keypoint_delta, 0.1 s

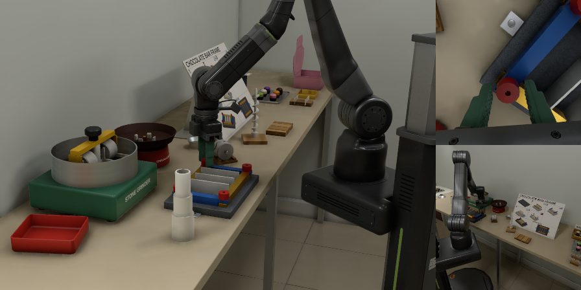R -25 582 1576, 0 100 0, 41 0 -91, 38. Base. Camera 639, 0 32 95, 100 -1 0

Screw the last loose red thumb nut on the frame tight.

R500490500 B500500500
